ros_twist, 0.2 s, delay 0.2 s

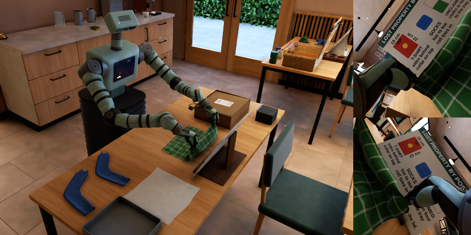R 723 -153 99, 36 0 -93, 85 41 33, 0, tips 11 37 104, 18 39 105, 3 37 103. L 701 125 99, 36 0 -93, -92 17 -36, 0, tips 13 -35 104, 18 -40 105, 4 -37 104. Base. Camera 1306 -1206 968, -48 72 -50, 83 56 2

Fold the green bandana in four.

right_twist: {linear: {x: -0.153, y: -0.001, z: -0.057}, angular: {x: 0.04, y: -0.24, z: -0.09}}
right_gripper: {position: 0.000}
right_thumb: {thumb_x: 0.000, thumb_y: 0.000, thumb_z: 0.000}
right_index: {index_x: 0.000, index_y: 0.000, index_z: 0.000}
right_middle: {middle_x: 0.000, middle_y: 0.000, middle_z: 0.000}
left_twist: {linear: {x: -0.144, y: -0.001, z: -0.063}, angular: {x: -0.03, y: -0.27, z: 0.00}}
left_gripper: {position: 0.000}
left_thumb: {thumb_x: 0.000, thumb_y: 0.000, thumb_z: 0.000}
left_index: {index_x: 0.000, index_y: 0.000, index_z: 0.000}
left_middle: {middle_x: 0.000, middle_y: 0.000, middle_z: 0.000}
cmd_vel: {linear: {x: 0.000, y: 0.000}, angular: {z: 0.00}}
